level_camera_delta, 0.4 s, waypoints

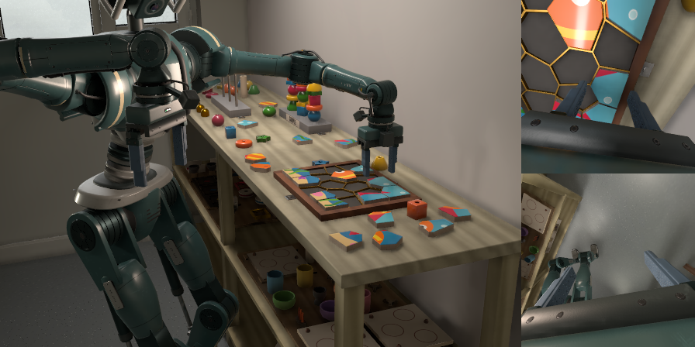R -184 337 998, 0 100 0, -44 0 -90, 110. L 300 539 1528, 0 100 0, 95 0 32, 65. Base. Camera 597, -1 33 94, 100 3 0

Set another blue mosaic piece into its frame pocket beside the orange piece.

R500500500 L444477648499491500500 B500500500
